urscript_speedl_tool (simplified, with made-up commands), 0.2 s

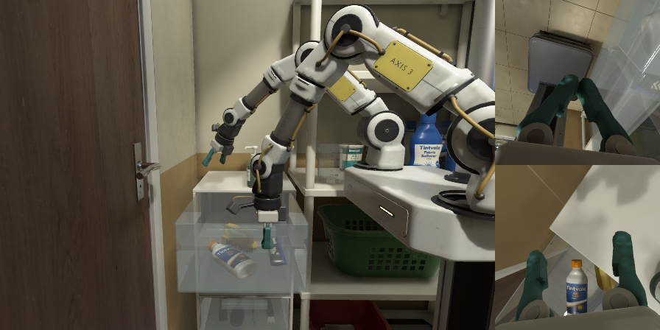R -124 151 1016, -42 84 34, 65 2 76, 72. L 47 298 640, 0 100 -1, 1 1 100, 0. Camera 471, 0 16 99, 100 0 0

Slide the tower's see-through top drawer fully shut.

right: speedl(in_tool([0.000, 0.000, 0.000, 0.00, 0.00, 0.00]), a=5)
right: rq_move(0)
left: speedl(in_tool([-0.001, 0.117, -0.001, -0.06, 0.01, 0.00]), a=5)
left: rq_move(255)
